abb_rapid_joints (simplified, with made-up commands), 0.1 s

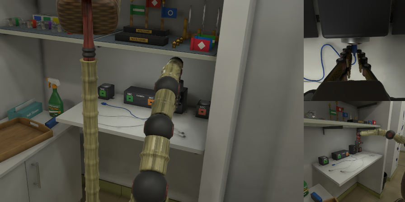R joints 7 46 10 40 -1 77 11, 851 -104 60, 13 -4 -99, -30 -95 0, 15. Torso joints 24. Base. Camera -861 -11 770, 93 2 -37, 4 -100 5
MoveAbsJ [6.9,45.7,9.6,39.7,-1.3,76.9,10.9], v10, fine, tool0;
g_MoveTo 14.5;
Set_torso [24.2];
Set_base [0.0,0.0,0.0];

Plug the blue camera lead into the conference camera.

MoveAbsJ [6.9,45.6,9.7,39.8,-1.3,76.8,10.9], v10, fine, tool0;
g_MoveTo 0.0;
